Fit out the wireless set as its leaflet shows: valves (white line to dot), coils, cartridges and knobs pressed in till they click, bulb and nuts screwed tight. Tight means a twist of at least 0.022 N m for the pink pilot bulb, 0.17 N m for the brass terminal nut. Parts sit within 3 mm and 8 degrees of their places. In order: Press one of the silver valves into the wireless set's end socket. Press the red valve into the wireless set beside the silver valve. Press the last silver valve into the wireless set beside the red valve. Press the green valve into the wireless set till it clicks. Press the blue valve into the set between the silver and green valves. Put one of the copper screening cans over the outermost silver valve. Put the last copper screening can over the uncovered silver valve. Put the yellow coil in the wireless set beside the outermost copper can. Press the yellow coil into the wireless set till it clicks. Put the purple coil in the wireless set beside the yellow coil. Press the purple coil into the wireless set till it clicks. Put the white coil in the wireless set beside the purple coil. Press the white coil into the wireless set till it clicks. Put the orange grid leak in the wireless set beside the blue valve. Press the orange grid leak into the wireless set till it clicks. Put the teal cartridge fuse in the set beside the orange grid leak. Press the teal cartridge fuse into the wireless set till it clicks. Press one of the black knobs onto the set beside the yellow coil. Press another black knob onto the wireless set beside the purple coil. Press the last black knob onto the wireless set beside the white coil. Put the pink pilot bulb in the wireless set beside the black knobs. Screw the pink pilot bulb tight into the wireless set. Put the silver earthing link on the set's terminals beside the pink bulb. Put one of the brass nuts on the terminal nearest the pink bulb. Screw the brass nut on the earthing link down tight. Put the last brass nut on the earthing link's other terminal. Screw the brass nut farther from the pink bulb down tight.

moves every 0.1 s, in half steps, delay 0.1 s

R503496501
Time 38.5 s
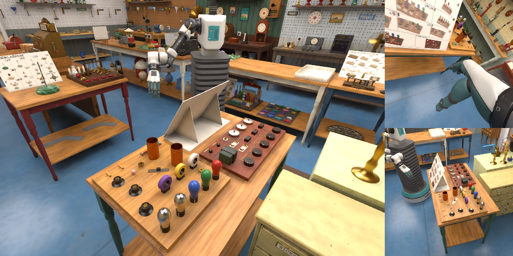C531 R447614549500600500513500401096t515488623i521606624m504606625r487607622l472604602e453584650

R501490502
R501474502e498478501
R501456504e498460501
R503444501e500448500
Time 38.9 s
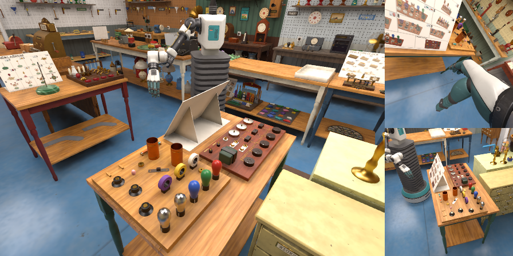C531 R447611549500600500513500401096t515488623i521606624m504606625r487607622l472604602e453583649

R503450503e502452499
R503462503e503458501
R503478501e501470502
R501492502
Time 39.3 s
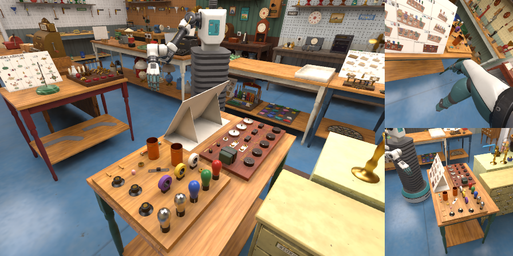C531 R447602549500600500513500401096t515488623i521606624m504606625r487607622l472604602e454574649

hold
hold
hold
hold
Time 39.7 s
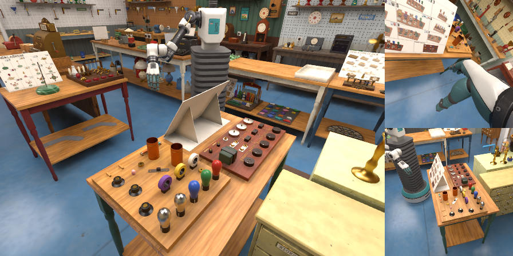C531 R447602549500600500513500401096t515488623i521606624m504606625r487607622l472604602e454572649

hold
Rr500497501
Ri501500500m501500500r500476499l501488505
Ri502500500m502500500r501442481l505457504
Ri502500500r502442455l507438480
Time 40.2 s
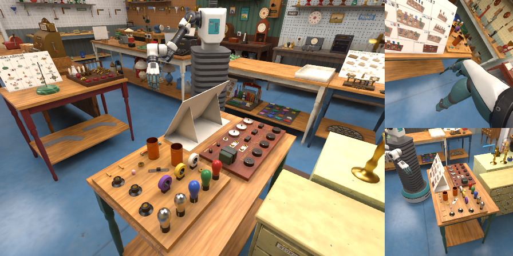C531 R447602549500600500513500401096t515488623i522605624m505606625r487588622l473595606e454572649

Rr503465451l505453456
Rl502481459
Rl500499478
Rl501500495
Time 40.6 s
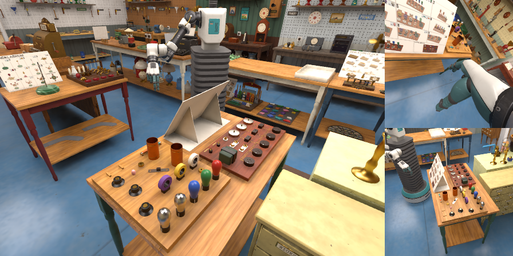C531 R447602549500600500513500401096t515488623i523606624m506606625r490539571l478538565e454572649

Rr500501496l501501497
R500498500497498499500
R491504499495496497500l500500498
R480510498490494495500l500500499
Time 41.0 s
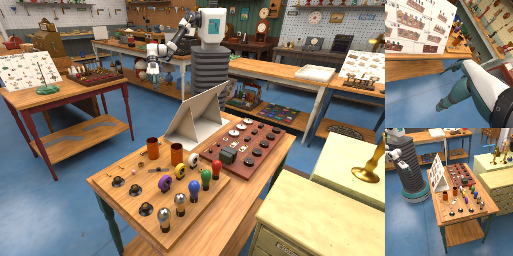C531 R446602549501600499514499401096t515488623i523606624m506606625r490540567l479539560e454572649

R469512496483492493500
R458510493478492491500
R443506494473496490500
R429500494468500492500
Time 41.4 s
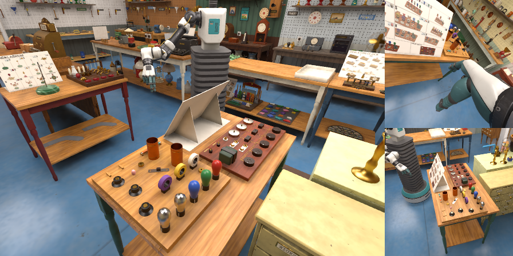C531 R439605547506599488518487403096t515488623i523606624m506606625r490540566l479539559e448570653

R417492496466504494500
R409484499465510497500
R406476502468514498500
R411474506471516501500
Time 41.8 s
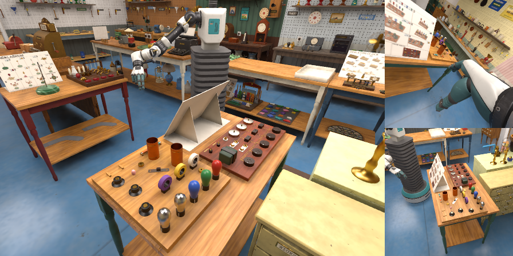C531 R422604545509593465513464408096t515488623i523606624m506606625r490540566l479539559e439564659

R424472506476516504500
R443478506482514504500
R466484505490510501500
hold
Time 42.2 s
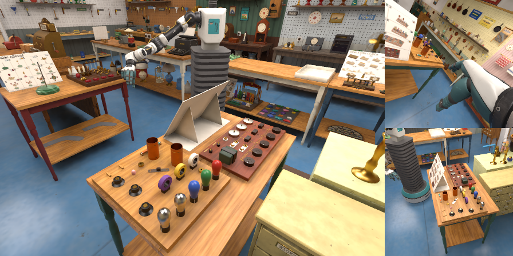C531 R407599545503587451505451413096t515488623i523606624m506606625r490540566l479539559e433558664

hold
hold
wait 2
R507492502
R508492504
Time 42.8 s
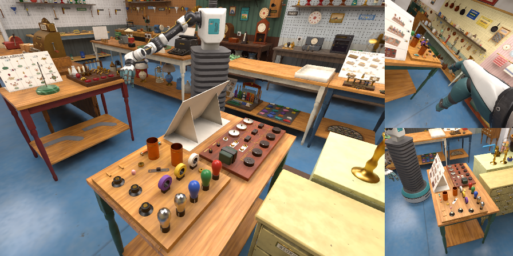C531 R406599545503587450504450413096t515488623i523606624m506606625r490540566l479539559e432558664

R508492504
hold
hold
hold
B501498501
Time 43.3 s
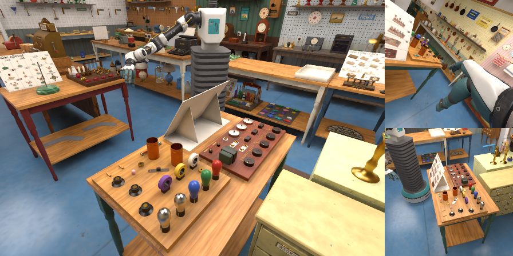C531 R407598545503587450504450413096t515488623i523606624m506606625r490540566l479539559e432558665

B503493505
B507485511
B511477517
B516469522
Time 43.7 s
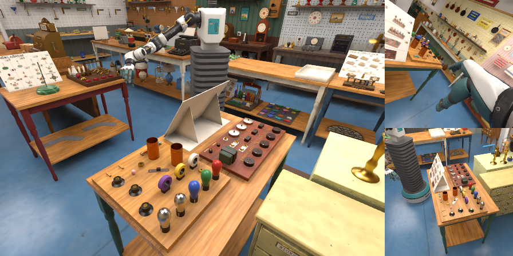C531 R407597542503586450506450414096t515488623i523606624m506606625r490540566l479539559e429558661

B519461528
B523454533
B526449537
B528446539
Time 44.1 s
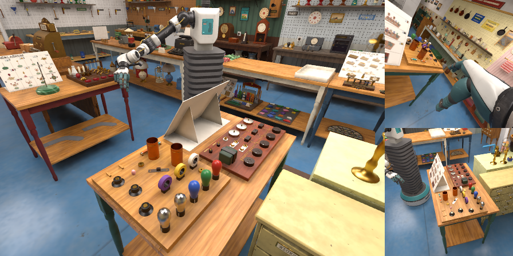C531 R404598521508587450512450414096t515488623i523606624m506606625r490540566l479539559e418558641

B529443542
B530441543
B531439544
B531440544
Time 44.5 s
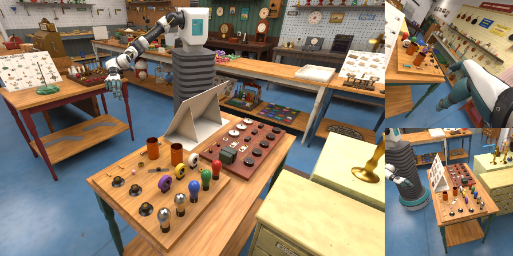C531 R405598488514587452523450417096t515488623i523606624m506606625r490540566l479539559e403558609

B531440544
B529443542
B527448538
B525451536
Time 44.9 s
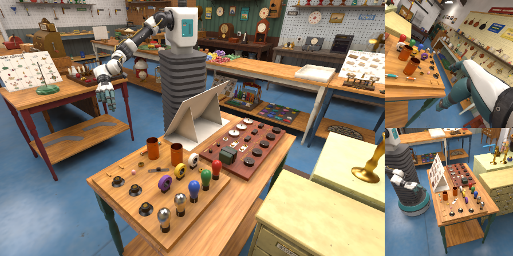C531 R410599454520587455534450420096t515488623i523606624m506606625r490540566l479539559e392558575

B522457532
B518464527
B514471521
B510479515
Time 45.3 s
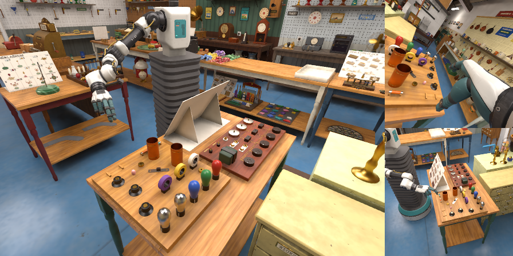C531 R417599429524587457542450424096t515488623i523606624m506606625r490540566l479539559e387558548

B506487509
B502495503
B500497502
B500494504
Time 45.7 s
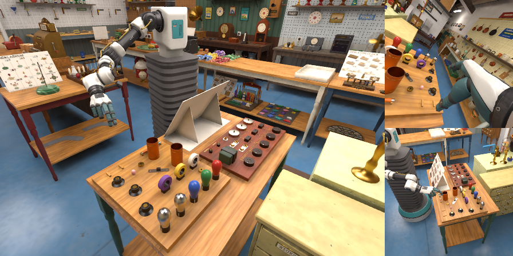C531 R420599422526587457544450425096t515488623i523606624m506606625r490540566l479539559e386558540

R499498503500500500500 B499489506
B499485509
B499480512
B499476514
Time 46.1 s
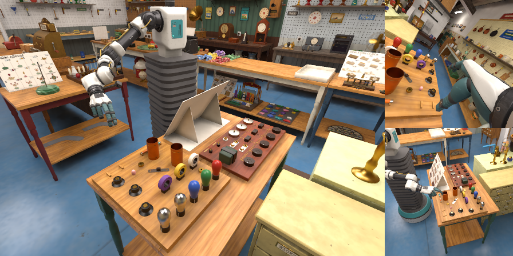C531 R420598420526587458546450426096t515488623i523606624m506606625r490540566l479539559e384558536

B499473516
B498470518
B498467520
B498463523
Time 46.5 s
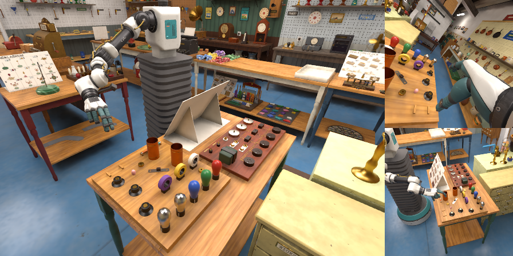C531 R420598411528587459549450429096t515488623i523606624m506606625r490540566l479539559e378558525

B498461524
B498459525
B498457526
B498455527
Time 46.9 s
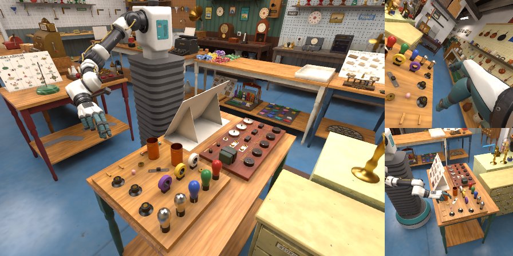C531 R420598398531587461554450432096t515488623i523606624m506606625r490540566l479539559e371558510

B498454528
B499453528
B499454528
B498454528
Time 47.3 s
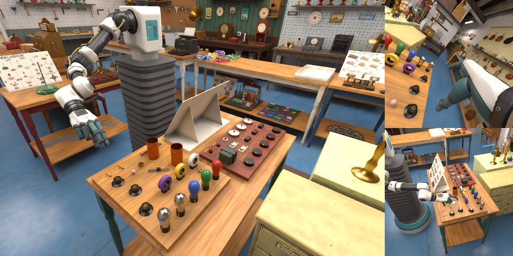C531 R423598384535587464560450437096t515488623i523606624m506606625r490540566l479539559e364558491

B498454528
B498456527
B498457526
B498459525
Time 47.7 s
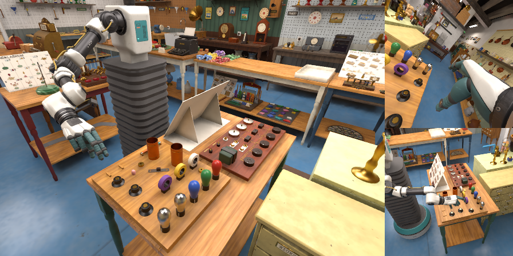C531 R427598370538587467565450442096t515488623i523606624m506606625r490540566l479539559e359558471

B498461523
B498465522
B499467520
B499470518
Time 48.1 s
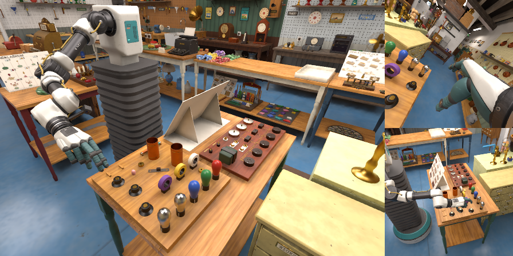C531 R430598358540587470569450447096t515488623i523606624m506606625r490540566l479539559e356558454

B498474516
B498478514
B499482511
B500485509
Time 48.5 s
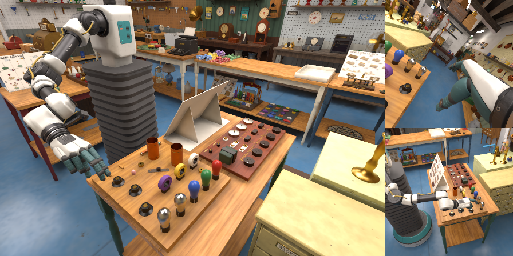C531 R434599349541587472571450451096t515488623i523606624m506606625r490540566l479539559e354558442

B500490506
B500494503
hold
B498498502
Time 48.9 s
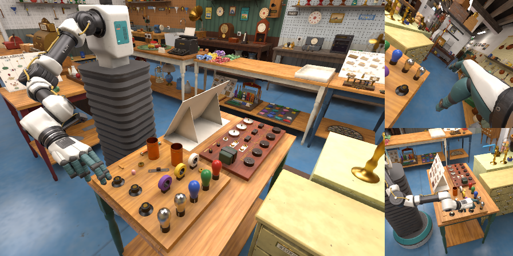C531 R435599346542587473572450452096t515488623i523606624m506606625r490540566l479539559e354558437

B496496504
B495492506
B494489507
B492486509
